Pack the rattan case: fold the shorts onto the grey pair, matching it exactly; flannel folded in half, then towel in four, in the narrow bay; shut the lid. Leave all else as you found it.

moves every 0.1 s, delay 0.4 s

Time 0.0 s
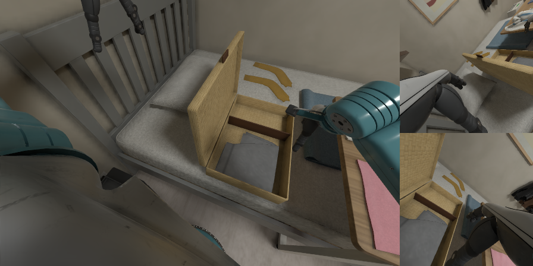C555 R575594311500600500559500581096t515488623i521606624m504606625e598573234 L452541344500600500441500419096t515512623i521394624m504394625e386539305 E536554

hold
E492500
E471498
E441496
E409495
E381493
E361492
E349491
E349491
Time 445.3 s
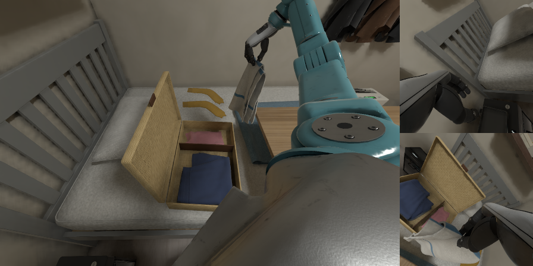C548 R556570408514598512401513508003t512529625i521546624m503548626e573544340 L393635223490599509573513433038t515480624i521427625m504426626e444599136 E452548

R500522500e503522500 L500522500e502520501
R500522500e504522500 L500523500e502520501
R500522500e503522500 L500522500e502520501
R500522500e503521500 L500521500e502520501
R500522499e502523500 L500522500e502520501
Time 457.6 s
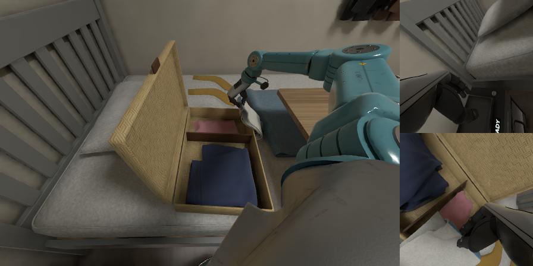C548 R547616396534593513406533509003t512529625i521546624m503548625e586542331 L408634210493600506574510433038t515480624i521427625m504426626e461595125 E452548

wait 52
R501499500
R502499501
R503498501
R503498501500500499500
R504498501500501499500
R505498501
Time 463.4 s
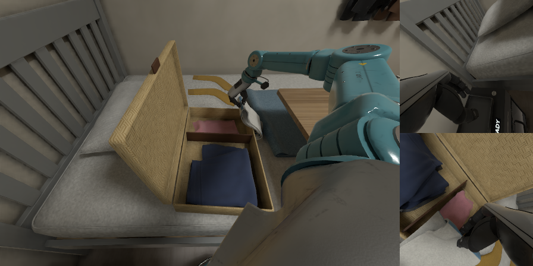C548 R547615396534593513406533509003t512529625i521546624m503548625e586542331 L408634210493600506574510433038t515480624i521427625m504426626e461595125 E452548

R506498501501501500500
R506498501501501500500
R505498500
R505499500500501499500
R505499500500501499500
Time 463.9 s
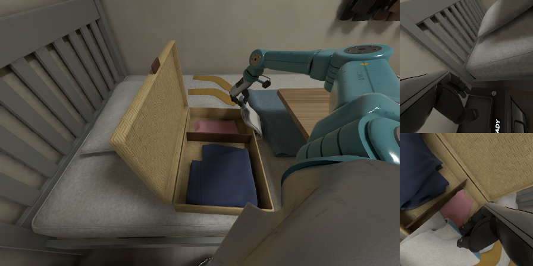C548 R549614397535593512406534509003t512529625i521546624m503548625e587542331 L408634210493600506574510433038t515480624i521427625m504426626e461595125 E452548

R505500500
R504501500500501500500
hold
R501502499500501500500
hold
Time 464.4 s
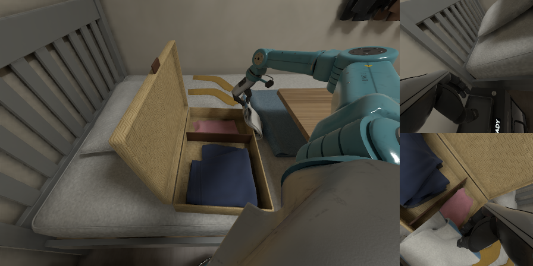C548 R552614397535593513407534511003t512529625i521546624m503548625e588543330 L408634210493600506574510433038t515480624i521427625m504426626e461595125 E452548

R499502499e501504499
R498502499499500501500e499501501
R496502499e498499501
R496502499e497497502
R495503499500499500500e498498502
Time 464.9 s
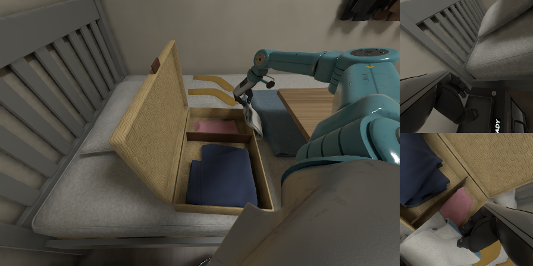C548 R553614397535593512407534512003t512529625i521546624m503548625e589543329 L407634210493600506574510433038t515480624i521427625m504426626e461595125 E452548

R494501500500498500500e499511500
R494500500e499513500
R495501499e499513500
R493499501500499500500e499513500
R494499501500498500500e499513500
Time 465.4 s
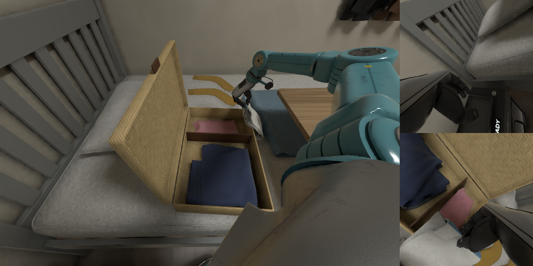C548 R551616396535593512406533512003t512529625i521546624m503548625e588543330 L408634210493600506574510433038t515480624i521427625m504426626e461595125 E452548

R496500501e499514500
R497500500e500514499
R497499500e501514499
Re501514499
Re501514499
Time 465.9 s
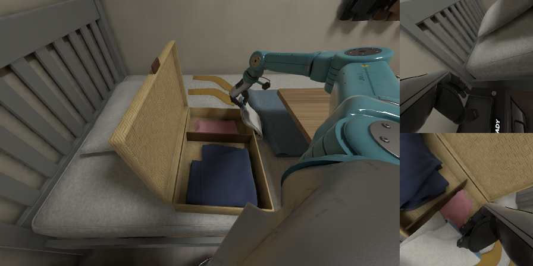C548 R548616396534593513406533509003t512529625i521546624m503548625e587543331 L408634210493600506574510433038t515480624i521427625m504426626e461595125 E452548

Re501514499
Re501514499
Re501514499
Re501514499
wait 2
R502498501
R505496500500499499500
R508494500
R511492500
R515490500499500499500
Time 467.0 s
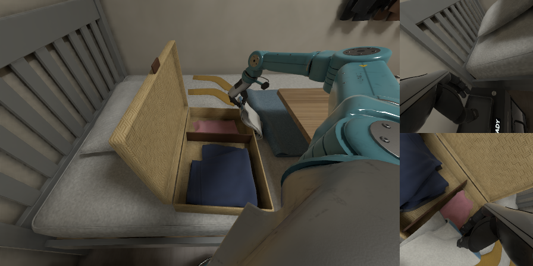C548 R547616396534593513406533509003t512529625i521546624m503548625e587543331 L408634210493600506574510433038t515480624i521427625m504426626e461595125 E452548

R517488500499500498500
R517487501
R517488500500500499500
R515490500
R513491500500500498500e504502496
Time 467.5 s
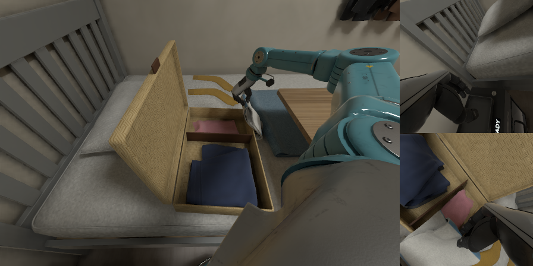C548 R552612396535593513406534508003t512529625i521546624m503548625e589543330 L408634210493600506574510433038t515480624i521427625m504426626e461595125 E452548

R510493500e502503497
R506495500e501503498
R503497500e500501499
Re499500500
hold
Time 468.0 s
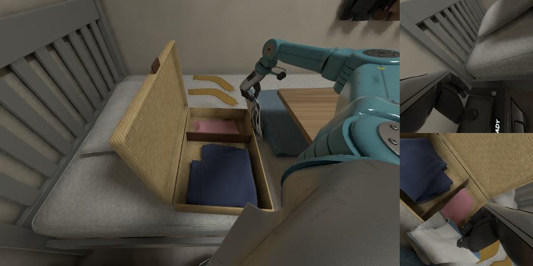C548 R560606396537592513407536508003t512529625i521546624m503548625e592543327 L408634210493600506574510433038t515480624i521427625m504426626e461595125 E452548

R500500500
hold
hold
hold
hold
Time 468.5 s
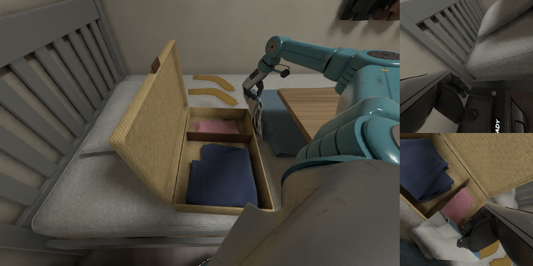C548 R562605396537592512407537508003t512529625i521546624m503548625e593543326 L408634210493600506574510433038t515480624i521427625m504426626e461594125 E452548

hold
Re499503500
hold
Re499503499
Re499502499 L500500500
Re499503499
Re499509500 Le500499500
hold
Re497512500
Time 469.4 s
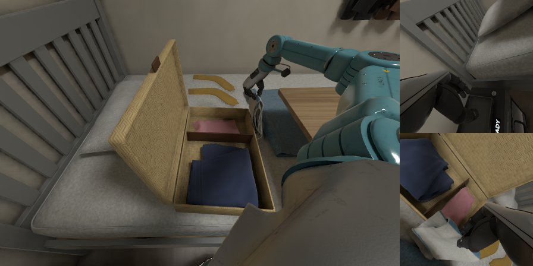C548 R563604396537592512407536508003t512529625i521546624m503548625e593544326 L408633210493600506574510433038t515480624i521427625m504426626e461594125 E452548

hold
Re498512500
Re498514500
hold
hold
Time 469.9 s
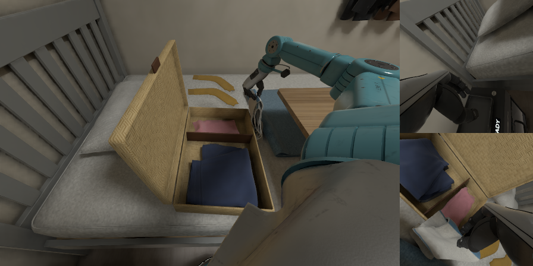C548 R562605396537592512407536508003t512529625i521546624m503548625e593548326 L408634210493600506574510433038t515480624i521427625m504426626e461595125 E452548

hold
hold
hold
hold
hold
hold
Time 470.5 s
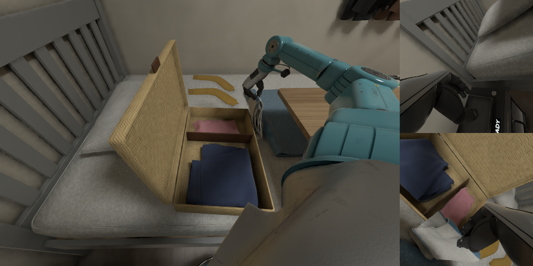C548 R562604396537592512407537508003t512529625i521546624m503548625e592552326 L408633210493600506574510433038t515480624i521427625m504426626e461594125 E452548

hold
R498501500
R495503500
R492505500
R489507500500500501500
R487508500
R485509500500500501500e496493503
R485510500500500501500e494496505
R485510500500500502500e495503503
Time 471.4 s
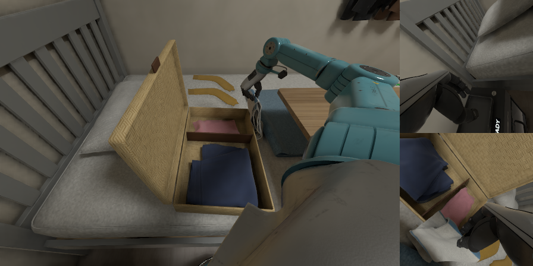C548 R560606396537592512407537508003t512529625i521546624m503548625e592551326 L408634210493600506574510433038t515480624i521427625m504426626e461594125 E452548

R485510500
R485511500
R485510501500500501500
R485511501500500502500
R485511500500500503500
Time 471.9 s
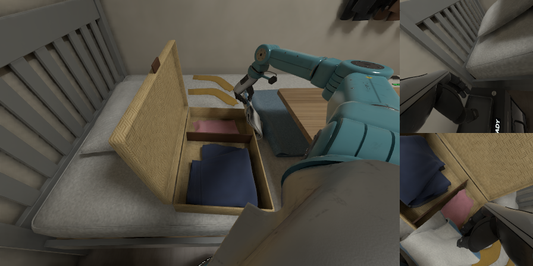C548 R552611396535593512406534508003t512529625i521546624m503548625e590549328 L408634210493600506574510433038t515480624i521427625m504426626e461594125 E452548

R485511500500499503500
R486511500500500503500
R486512501501500503500
R486512500501500503500
R486511500500500503500
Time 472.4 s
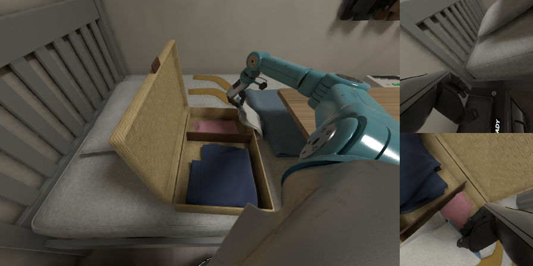C548 R544617396532594512405531508003t512529625i521546624m503548625e586558330 L408634210493600506574510433038t515480624i521427625m504426626e461594125 E452548

R486510501500500503500
R485511501500500503500
R485510500500500503500
R485509500500500504500
R484508501500500504500
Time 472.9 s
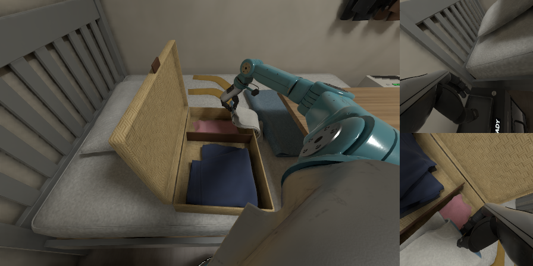C548 R537623396527595512404526508003t512529625i521546624m503548625e582564330 L408634210493600506574510433038t515480624i521427625m504426626e461594125 E452548

R484508501500500505500
R484507500500500505500
R484507500500500505500
R483507500500500505500
R483506500500500505500
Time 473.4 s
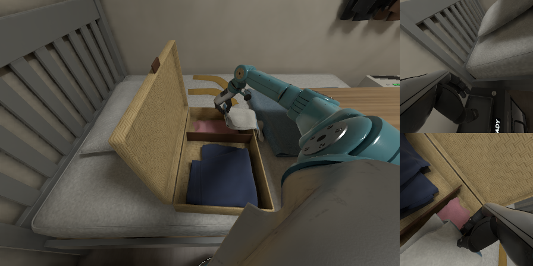C548 R529628397521597512402520508003t512529625i521546624m503548626e577570331 L408634210493600506574510433038t515480624i521427625m504426626e461594125 E452548

R483505501501500505500
R483506501500499505500
R485505501500500505500
R486504500500500504500
R490502500500500503500
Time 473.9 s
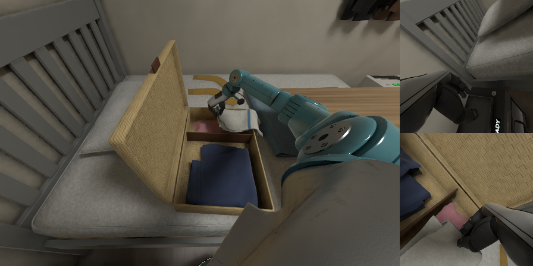C548 R520631397512599512401511508003t512529625i521547624m503548626e572574331 L408634210493600506574510433038t515480624i521427625m504426626e461594125 E452548

R493502500500500502500
hold
R499500500
hold
hold
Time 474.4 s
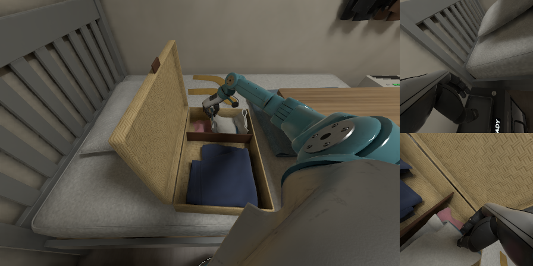C548 R513634397506599512400505508003t512530625i521547624m503549626e568577331 L408634210493600506574510433038t515480624i521427625m504426626e461594125 E452548

hold
hold
hold
hold
R501497500
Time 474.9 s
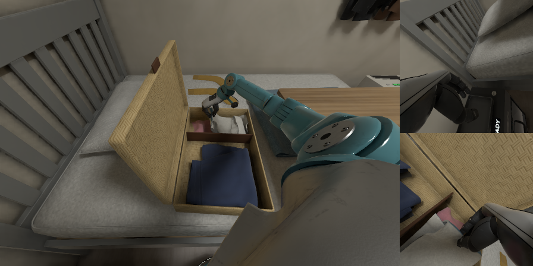C548 R512634397505599512400504508003t512530625i521547624m503549626e567578331 L408634210493600506574510433038t515480624i521427625m504426626e461594125 E452548

R503493500
R505489500
R506487500
R507485500
R509483500
R510481499
R510481500
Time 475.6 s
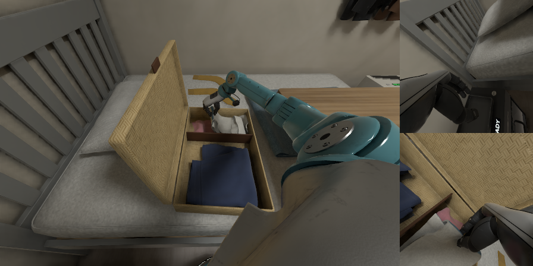C548 R514631397505599512400504508003t512530625i521547624m503549626e569577331 L408634210493600506574510433038t515480624i521427625m504426626e461594125 E452548

R510482500
R510482500
R510481499
R510481499
R511482500
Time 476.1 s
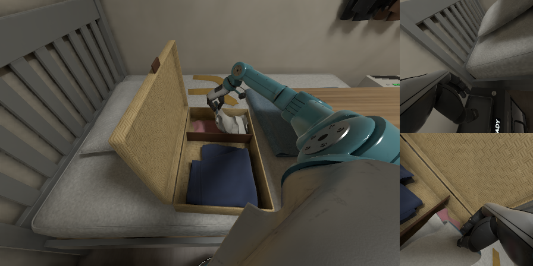C548 R518622397505599512400504508003t512530625i521547624m503549626e574572331 L408634210493600506574510433038t515480624i521427625m504426626e461594125 E452548

R512483500
R512482500500500501500
R511482500
R511482500e510485499
R512483499
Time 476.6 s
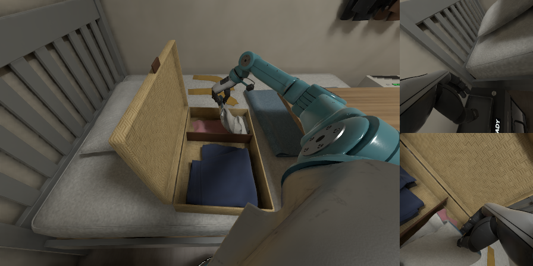C548 R524612397505599512400504508003t512530625i521547624m503549626e579567330 L408634210493600506574510433038t515480624i521427625m504426626e461594125 E452548

R512483499
R512483500
R512483500
R512483499500500501500
R512482499
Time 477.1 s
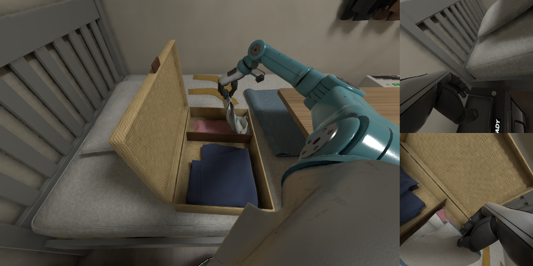C548 R530603396504599512400503508003t512530625i521547624m503549626e585560330 L408634210493600506574510433038t515480624i521427625m504426626e461594125 E452548

R511482500
R511482500
R511482499
R511482499500500501500
R510482500
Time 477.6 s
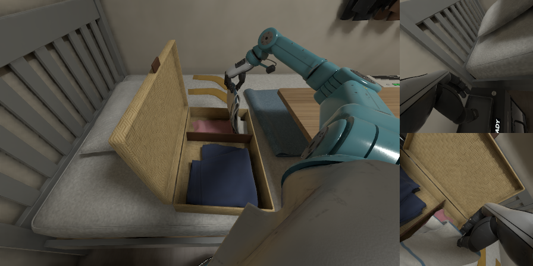C548 R536594396503599513400502508003t512530625i521547624m503549626e588555328 L408634210493600506574510433038t515480624i521427625m504426626e461594125 E452548

R510482500499500501500
R510481499
R510480499500500501500
R510481500
R509481500
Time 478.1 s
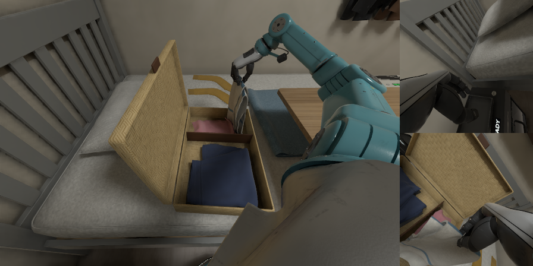C548 R542585396502599513400501508003t512530625i521547624m503549626e589553328 L408634210493600506574510433038t515480624i521427625m504426626e461594125 E452548

R509481499
R508483499500500501500
R507486500
R505489500
R504492500
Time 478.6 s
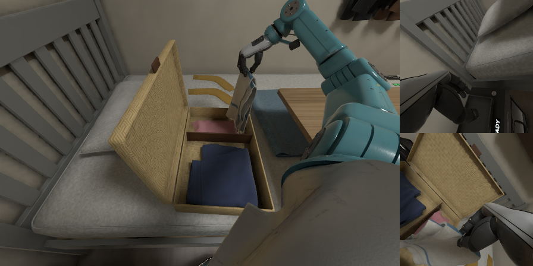C548 R547575396501599512400500508003t512530625i521547624m503549626e590550328 L408634210493600506574510433038t515480624i521427625m504426626e461594125 E452548

R502496500
hold
hold
hold
hold
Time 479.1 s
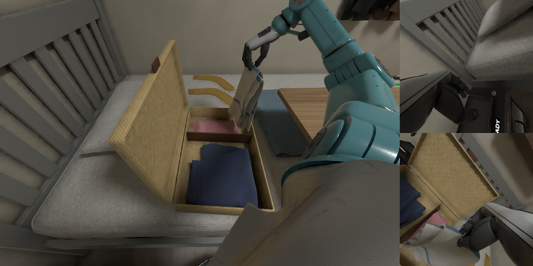C548 R550569396500599512400499508003t512530625i521547624m503549626e590547328 L408634210493600506574510433038t515480624i521427625m504426626e461594125 E452548

hold
hold
hold
hold
hold
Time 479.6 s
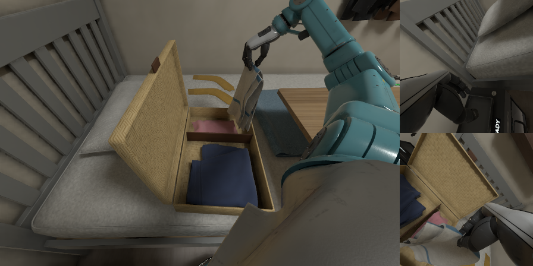C548 R550569396500599512400499508003t512530625i521547624m503549626e590547328 L408634210493600506574510433038t515480624i521427625m504426626e461594125 E452548

hold
hold
hold
hold
hold
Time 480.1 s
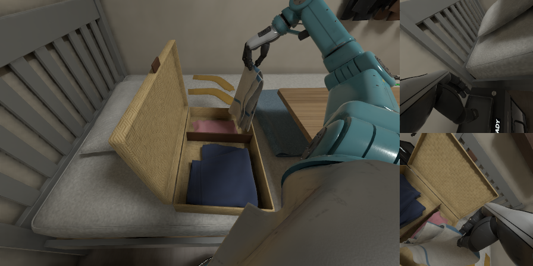C548 R550569396500599512400499508003t512530625i521547624m503549626e590547328 L408634210493600506574510433038t515480624i521427625m504426626e461594125 E452548

hold
hold
hold
hold
hold
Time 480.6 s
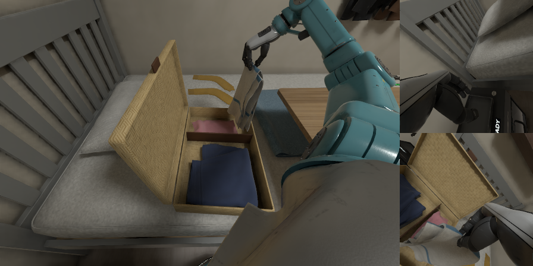C548 R550569396500599512400499508003t512530625i521547624m503549626e590547328 L408634210493600506574510433038t515480624i521427625m504426626e461594125 E452548

hold
hold
hold
hold
hold
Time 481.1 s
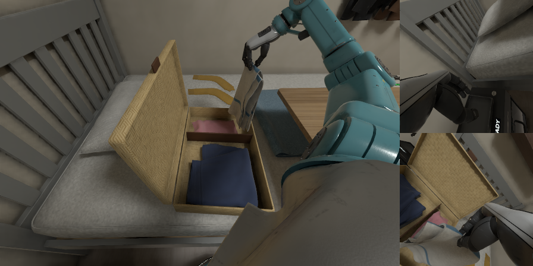C548 R550569396500599512400499508003t512530625i521547625m503549626e590547328 L408634210493600506574510433038t515480624i521427625m504426626e461594125 E452548

hold
hold
R503499500
R506499500
R510499500
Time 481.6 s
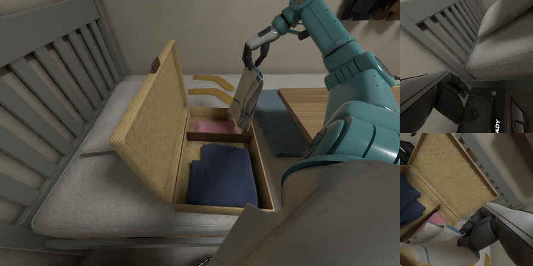C548 R550569396500599512400499508003t512530625i521547625m503549626e590547328 L408634210493600506574510433038t515480624i521427625m504426626e461594125 E452548

R513499499
R516499499500500499500
R517499500
R518499500
R518499500
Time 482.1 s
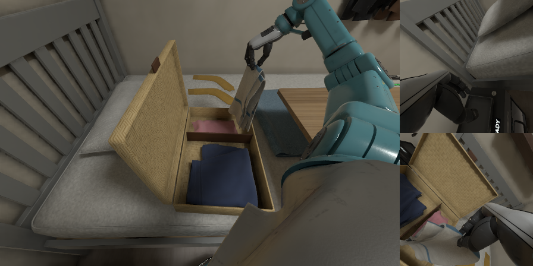C548 R553568396500599512400499508003t512530625i521547625m503549626e590548328 L408634210493600506574510433038t515480624i521427625m504426626e461594125 E452548

R518499500500500499500
R518499500
R519499500500500498500
R519500500
R519500499
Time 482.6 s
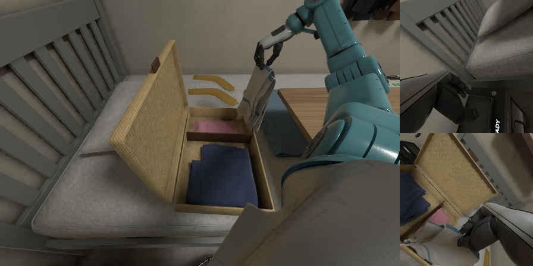C548 R562568396501599512400500508003t512530625i521547625m503549626e590549328 L408634210493600506574510433038t515480624i521427625m504426626e461594125 E452548

R518500500499500499500
R518501500
R517501500500500498500
R518503500
R517504500500500498500
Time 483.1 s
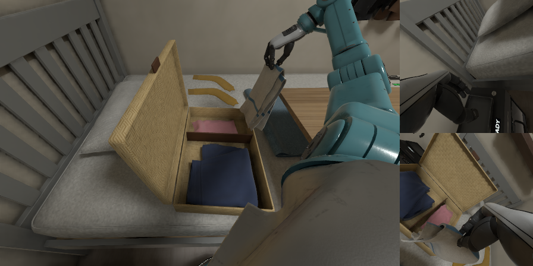C548 R571568396502599512400501508003t512530625i521547625m503549626e591548328 L408634210493600506574510433038t515480624i521427625m504426626e461594125 E452548

R515507500500500498500
R512510500500500497500
R507515500500500497500
R501517500
R498518500500500498500
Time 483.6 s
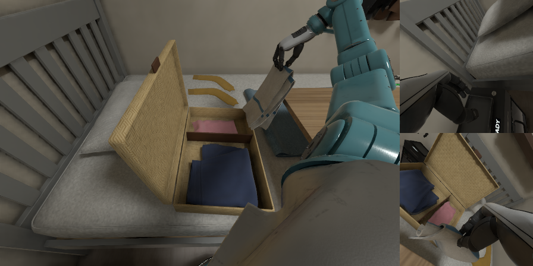C548 R581570396505599512400504508003t512530625i521547624m503549626e591545328 L408634210493600506574510433038t515480624i521427625m504426626e461594125 E452548

R497517500500500498500
R494516500
R490514500500500499500
R486510500
R483506500
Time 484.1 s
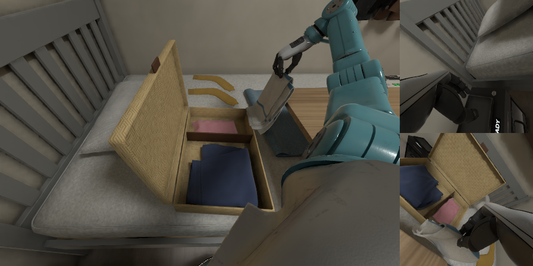C548 R583578396509599512401508508003t512530625i521547624m503548626e591550327 L408634210493600506574510433038t515480624i521427625m504426626e461594125 E452548

R481504499e501506498
R481503499
R482503500
R482503500
R482504500
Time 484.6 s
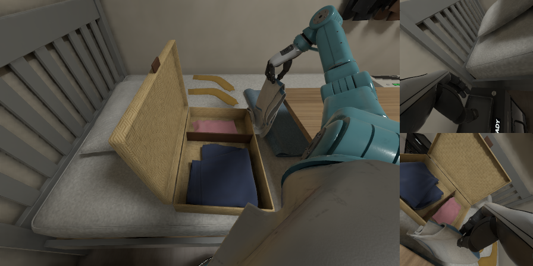C548 R576583396510599512401509508003t512530625i521547624m503548626e590556327 L408634210493600506574510433038t515480624i521427625m504426626e461594125 E452548

R482505500
R483506500
R483506500
R483507500
R483507501
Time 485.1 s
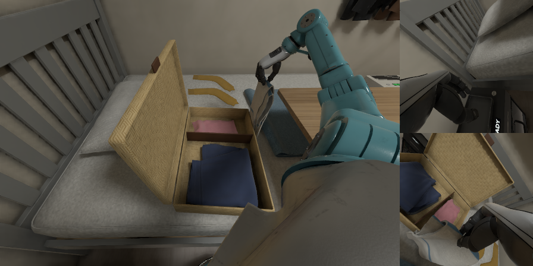C548 R567585396510599512401510508003t512530625i521547624m503548626e590559326 L408633210493600506574510433038t515480624i521427625m504426626e461594125 E452548

R483507501
R483508501
R484508500
R484508500
R484509500
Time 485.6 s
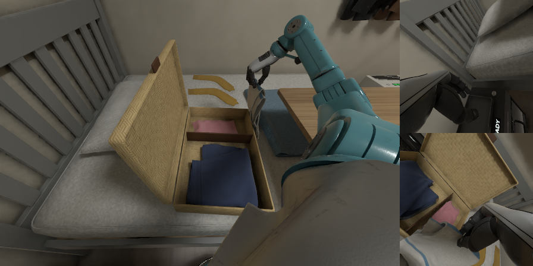C548 R558589396510599512401509508003t512530625i521547624m503548626e589561326 L408634210493600506574510433038t515480624i521427625m504426626e461594125 E452548

R484510501
R485511501500500501500
R485511500
R486511500
R486511501501499501500
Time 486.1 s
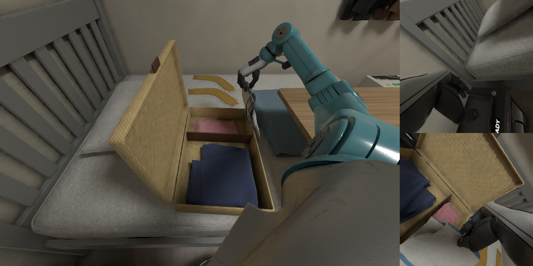C548 R549594396510599512401509508003t512530625i521547624m503548626e587563327 L408634210493600506574510433038t515480624i521427625m504426626e461594125 E452548

R486511501
R486512500500500501500
R486512500
R486512500500500501500
R486511501500500502500
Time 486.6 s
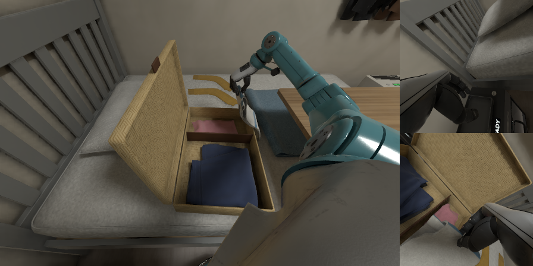C548 R542599396509599512401508508003t512530625i521547624m503548626e585565328 L408634210493600506574510433038t515480624i521427625m504426626e461594125 E452548

R486512501
R486512500
R486512500501500501500
R486512500
R487512501500500502500
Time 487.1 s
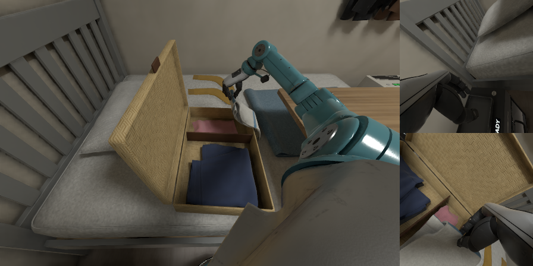C548 R534606397507599512401506508003t512530625i521547624m503548626e582569328 L408634210493600506574510433038t515480624i521427625m504426626e461594125 E452548

R487513501
R487513500500500502500
R487512500
R487512501500500502500
R487513501
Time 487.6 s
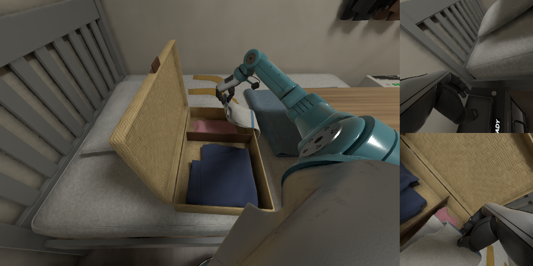C548 R527612397505599512400504508003t512530625i521547625m503548626e578573329 L408634210493600506574510433038t515480624i521427625m504426626e461594125 E452548

R487513500500500502500
R487513500
R486513500501500502500
R488511501
R490510500500500501500
